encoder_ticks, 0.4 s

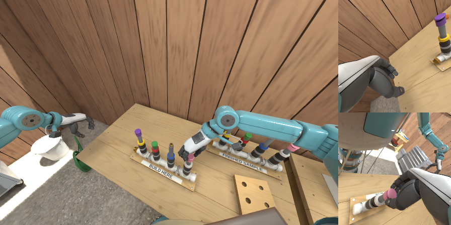R joints 57 58 -69 123 92 -60 -42, 327 -143 240, 1 2 -100, -12 99 2, 28, tips 14 24 125, 21 68 125, 4 66 126. L joints 58 62 -59 95 73 -53 1, 530 324 257, 2 0 -100, -89 46 -1, 36, tips 15 -21 125, 21 -72 126, 4 -73 126. Torso joints 399. Base. Camera 122 -14 701, 72 -13 -68, -17 -98 0
2701,2706,1258,3450,3093,1362,1574,28,14,24,125,21,68,125,4,66,126,2710,2755,1378,3133,2878,1449,2065,36,15,-21,125,21,-72,126,4,-73,126,399,0,0,2048

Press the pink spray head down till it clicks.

2711,2715,1268,3464,3100,1356,1594,44,15,18,125,21,76,125,4,76,125,2710,2755,1378,3133,2877,1449,2065,36,15,-21,125,21,-72,126,4,-73,126,399,0,0,2048
